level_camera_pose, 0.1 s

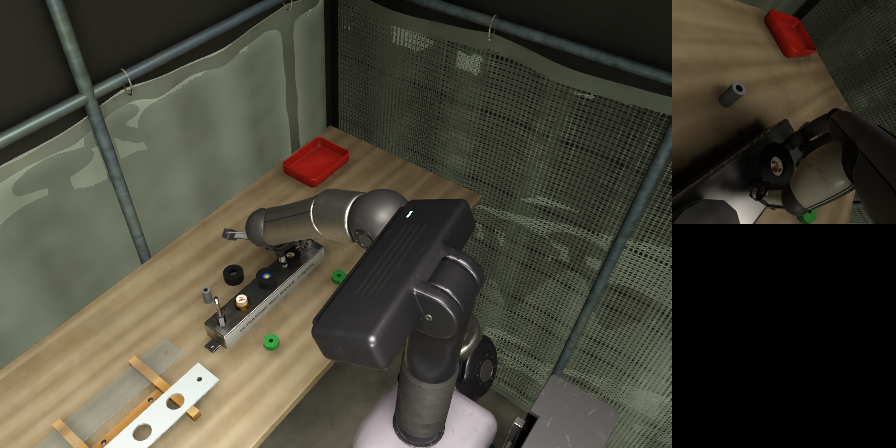R -102 916 827, 0 100 0, 41 0 91, 23, tips 13 14 105, 12 63 105, 5 37 55, -8 34 50. Base. Camera 977, -1 71 71, 100 1 0
R474729457500600500541500591023t500500500i500500500m500500500r500500500 B500500500

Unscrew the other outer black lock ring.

R475729457500600500484500599008t502534488i506467487m500500499r500500498
